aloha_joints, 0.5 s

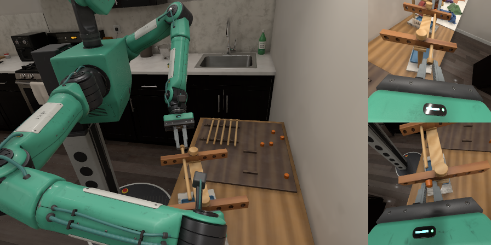R joints 95 92 -103 79 133 -97 71, 418 -614 1032, -6 70 -71, 100 8 0, 17. L joints 119 -16 -127 105 -22 -20 -33, 393 -312 1031, 7 -85 -53, -100 -8 1, 17. Torso joints 680. Base. Camera 427 -956 1504, -3 86 -51, 100 -2 -8
[2.071, -0.286, -2.220, 1.840, -0.390, -0.346, -0.578, 0.15, 1.662, 1.607, -1.804, 1.371, 2.328, -1.688, 1.247, 0.15, 0.680, 0.000, 0.000, 0.000]

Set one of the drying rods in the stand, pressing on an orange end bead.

[2.086, -0.324, -2.211, 1.791, -0.363, -0.306, -0.567, 0.00, 1.659, 1.608, -1.805, 1.370, 2.336, -1.689, 1.243, 0.00, 0.680, 0.000, 0.000, 0.000]
